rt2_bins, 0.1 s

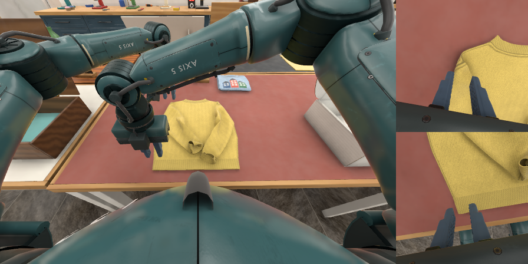R 312 126 59, -1 0 -100, 6 -100 0, 23. L 584 119 66, 1 -1 -100, -12 -99 1, 26. Base. Head 0 49. Camera 107 0 381, 66 0 -75, 0 -100 0

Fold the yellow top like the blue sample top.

0 129 128 121 128 128 128 201 126 128 121 128 128 126 194 128 128 128 128 128
